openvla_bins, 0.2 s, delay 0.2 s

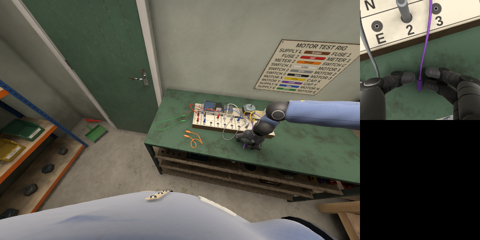R 440 158 814, 10 48 87, 86 39 -32, 20, tips 0 -22 159, 15 21 160, -15 21 160. Base. Camera 752, -1 -62 -79

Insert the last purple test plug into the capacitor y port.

128 128 128 128 128 128 22 128 132 128 128 124 128 128 124 128 128 128 128
